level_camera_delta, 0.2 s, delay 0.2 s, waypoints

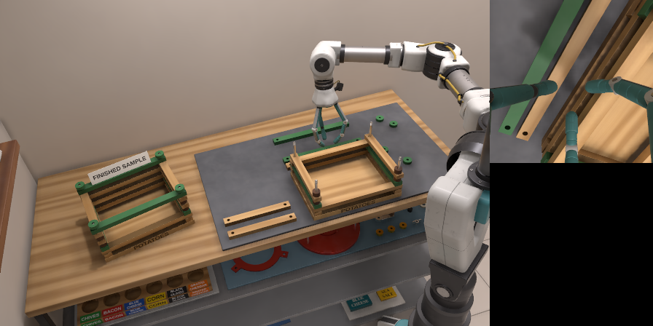R 174 1043 1251, 4 99 -16, 26 -16 -95, 39, tips 0 -26 199, 22 13 199, -22 13 199. Base. Camera 1144, -7 66 74, 99 11 0

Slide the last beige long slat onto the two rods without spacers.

R500533501501500500499t500501500i501500500m500500500 B500500500
